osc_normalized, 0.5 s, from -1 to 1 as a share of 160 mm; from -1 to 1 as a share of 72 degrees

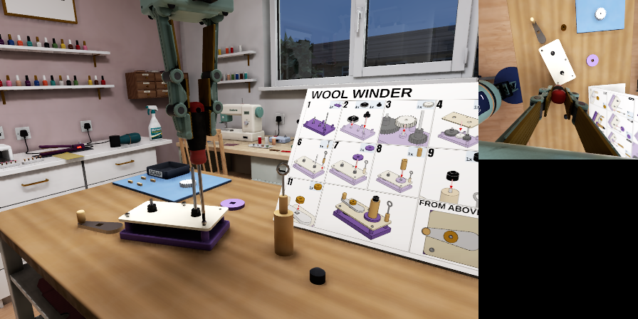R 608 16 222, 0 0 -100, 92 -38 0, 31. Base. Camera 208 -296 270, 84 49 -22, 50 -87 -4

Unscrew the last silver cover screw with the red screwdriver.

[0.011, -0.008, 0.001, -0.001, -0.001, -0.619, 1.00, 0.000, 0.000, 0.000]
